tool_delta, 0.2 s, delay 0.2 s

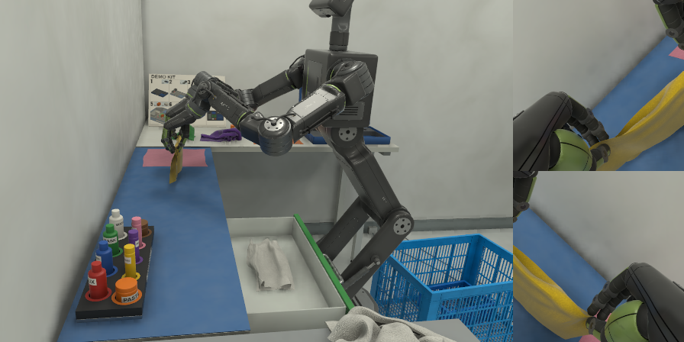R -276 383 1515, -1 100 -1, -95 -1 -32, 0, tips 15 39 123, 20 54 125, 4 54 125, -13 50 122, -27 51 109. L -247 384 1339, -3 100 -1, 100 3 -4, 1, tips 16 -41 122, 20 -56 124, 4 -57 125, -13 -54 121, -28 -55 109. Base. Camera 1321, 2 32 95, 100 -5 0

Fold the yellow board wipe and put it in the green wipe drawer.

R510452496498500498500t500506498i500497499m500499499r500501500l500500500 L509549496503500501499t500498499i500503499m500500500r500500500l500500500 B500500500
